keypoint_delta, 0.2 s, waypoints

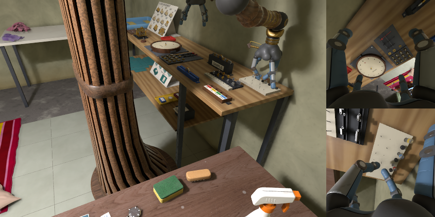R 533 480 1046, 0 100 1, 100 0 -4, 12, tips 0 -16 179, 144 0 160, 0 15 179, -144 0 159. L 221 302 1588, 0 100 0, 50 0 -87, 195, tips 0 110 179, 110 0 179, 0 -110 179, -110 0 179. Base. Camera 1447, 0 55 84, 100 0 0

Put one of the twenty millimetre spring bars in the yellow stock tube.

R503524502496499501505499500t500501500i502500498m500500500r498500498 L500500500500500501500500501 B500500500
